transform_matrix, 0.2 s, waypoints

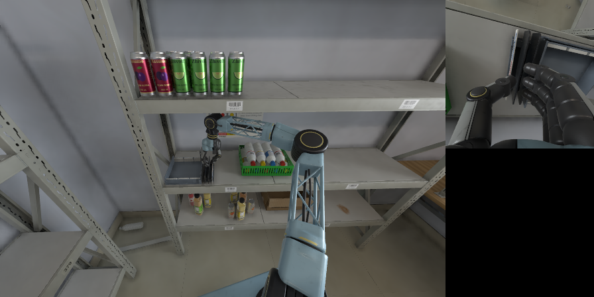R 784 57 1040, 5 12 -99, 8 99 13, 11, tips 0 -19 176, 30 16 178, 0 16 178, -30 16 178. Base. Head -15 34. Camera 25 180 1651, 80 -22 -56, -27 -96 0
matrix: -0.995 0.083 0.054 0.784 0.089 0.988 0.123 0.057 -0.043 0.127 -0.991 1.040; gripper: 0.011; thumb: 0.000 -0.019 0.176; index: 0.030 0.016 0.178; middle: 0.000 0.016 0.178; ring: -0.030 0.016 0.178
base: 0.000 0.000 0.000
head: -0.270 0.595

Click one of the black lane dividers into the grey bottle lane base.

matrix: -0.986 0.158 0.050 0.785 0.164 0.979 0.122 0.058 -0.030 0.128 -0.991 1.038; gripper: 0.012
base: 0.000 0.000 -0.002
